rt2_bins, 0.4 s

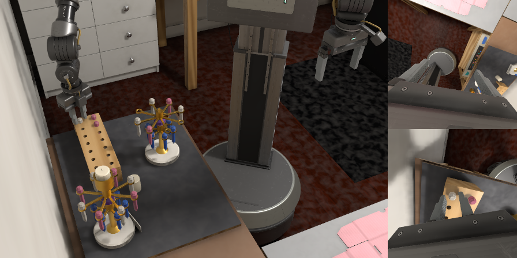R 424 -564 103, 0 0 -100, -90 43 0, 30. L 420 249 443, 0 0 -100, 67 -74 0, 110. Base. Camera 1465 125 1116, -72 -19 -67, -25 97 0

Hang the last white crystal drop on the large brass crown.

0 128 128 126 128 128 128 186 128 128 128 128 128 128 0 128 128 128
